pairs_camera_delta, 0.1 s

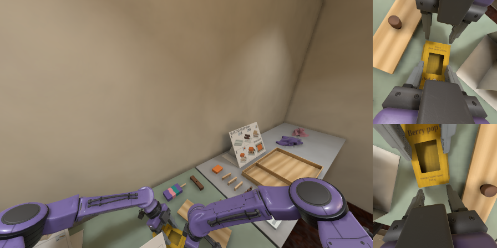R 20 522 530, -13 89 44, 39 -36 85, 58. L -70 495 562, 53 84 11, -40 36 -84, 55. Base. Camera 1586, 0 -92 -39

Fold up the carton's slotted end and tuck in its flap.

R: position x=-2 y=-7 z=-2 rotation rx=+0.0 ry=-0.2 rz=+0.5 | L: position x=-1 y=-4 z=+0 rotation rx=+0.0 ry=-0.7 rz=+0.3 | base forward=+0 left=+0 turn_left=+0.0
